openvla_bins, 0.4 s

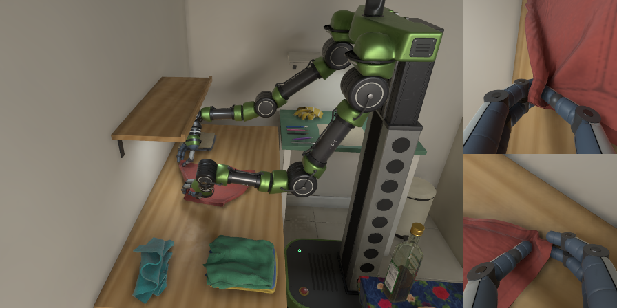R -238 38 1656, -45 84 30, -53 -52 66, 20, tips 0 -19 146, 12 17 147, -12 19 147. L -185 155 1425, -62 17 76, 62 71 34, 0, tips 0 8 146, 12 -5 147, -12 -4 148. Base. Camera 891, -1 -86 -51

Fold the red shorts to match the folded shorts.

129 129 126 128 128 128 6 128 132 127 128 123 127 128 124 128 128 128 128 128 128 128 0 128 128 128 128 128 128 128 128 128 128 128 128
